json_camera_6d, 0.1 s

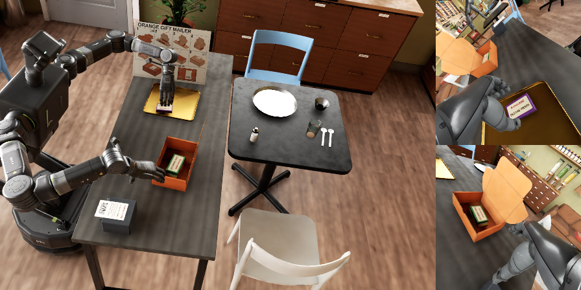R -284 130 1471, -11 56 82, 94 -21 26, 96, tips 15 -12 123, 21 105 124, 4 107 125, -13 107 122, -28 104 102. L -282 -241 1935, -13 66 74, -1 -75 67, 66, tips 15 -6 124, 21 -87 125, 4 -88 125, -13 -88 121, -28 -90 109. Base. Camera 1385, 13 -66 -74
{"right": {"position": [-0.284, 0.130, 1.471], "rotation": [-0.321, -0.801, 0.505, 0.941, -0.210, 0.265], "gripper": 0.096, "thumb": [0.015, -0.012, 0.123], "index": [0.021, 0.105, 0.124], "middle": [0.004, 0.107, 0.125], "ring": [-0.013, 0.107, 0.122], "little": [-0.028, 0.104, 0.102]}, "left": {"position": [-0.282, -0.241, 1.935], "rotation": [-0.992, -0.075, -0.101, -0.012, -0.746, 0.666], "gripper": 0.066, "thumb": [0.015, -0.006, 0.124], "index": [0.021, -0.087, 0.125], "middle": [0.004, -0.088, 0.125], "ring": [-0.013, -0.088, 0.121], "little": [-0.028, -0.090, 0.109]}, "base": [0.000, 0.000, 0.000]}

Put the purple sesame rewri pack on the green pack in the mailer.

{"right": {"position": [-0.284, 0.130, 1.471], "rotation": [-0.321, -0.802, 0.504, 0.941, -0.210, 0.265], "gripper": 0.096, "thumb": [0.015, -0.012, 0.124], "index": [0.021, 0.105, 0.125], "middle": [0.004, 0.107, 0.125], "ring": [-0.013, 0.107, 0.122], "little": [-0.028, 0.104, 0.103]}, "left": {"position": [-0.284, -0.226, 1.952], "rotation": [-0.992, -0.069, -0.109, -0.021, -0.747, 0.665], "gripper": 0.063, "thumb": [0.015, -0.007, 0.124], "index": [0.021, -0.087, 0.125], "middle": [0.004, -0.087, 0.125], "ring": [-0.013, -0.087, 0.121], "little": [-0.028, -0.090, 0.108]}, "base": [0.000, 0.000, 0.000]}
